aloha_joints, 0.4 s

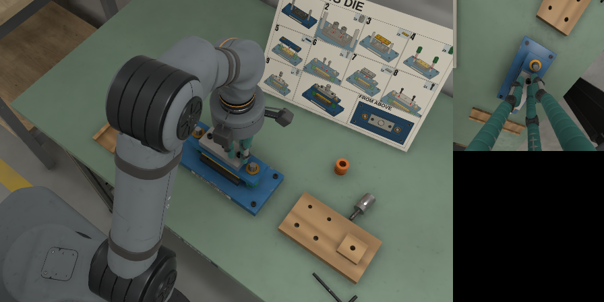R joints 61 -71 23 111 -14 53 -165, 470 -81 129, 0 0 -100, -33 -94 0, 20. Torso joints 784. Camera 111 -365 970, 36 32 -88, 61 -79 -4
[1.066, -1.233, 0.406, 1.934, -0.248, 0.930, -2.879, 0.16, 0.784]

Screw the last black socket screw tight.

[1.060, -1.228, 0.405, 1.937, -0.248, 0.929, -2.754, 0.00, 0.784]
